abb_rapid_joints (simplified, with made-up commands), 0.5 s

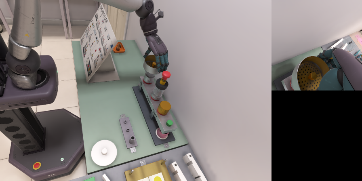R joints -1 22 -3 82 -34 58 71, 604 -99 1035, 1 1 -100, 52 -85 0, 96, tips 15 -10 123, 21 105 124, 4 103 125, -13 96 122, -28 97 106. Torso joints 586. Base. Camera 258 -582 1476, 34 56 -75, 93 -31 19
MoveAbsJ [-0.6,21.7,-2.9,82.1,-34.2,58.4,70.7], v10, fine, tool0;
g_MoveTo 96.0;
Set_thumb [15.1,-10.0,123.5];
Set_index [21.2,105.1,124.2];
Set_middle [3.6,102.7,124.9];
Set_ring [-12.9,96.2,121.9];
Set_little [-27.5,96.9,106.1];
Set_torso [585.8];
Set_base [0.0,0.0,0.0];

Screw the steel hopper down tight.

MoveAbsJ [2.7,19.8,-0.6,84.7,-32.4,52.6,60.7], v30, fine, tool0;
Set_thumb [15.0,-23.0,116.6];
Set_index [21.1,114.8,118.6];
Set_middle [3.5,116.0,119.7];
Set_ring [-13.0,114.9,116.9];
Set_little [-28.1,111.8,96.7];
Set_base [0.0,-0.2,0.0];
